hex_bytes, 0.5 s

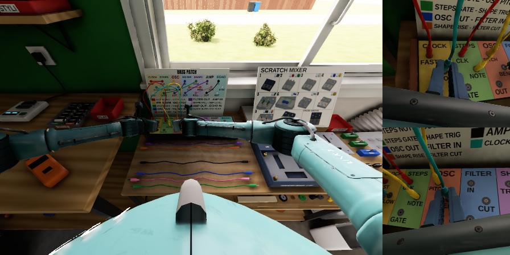R -47 470 495, -22 60 77, 96 0 27, 9. L -185 471 494, 20 60 77, 97 1 -26, 9. Base. Head 0 46. Camera 559, 0 72 70, 100 0 0

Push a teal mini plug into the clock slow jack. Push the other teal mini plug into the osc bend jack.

7C3800834800800800FFF7C9806828800800800FFF800800800800800
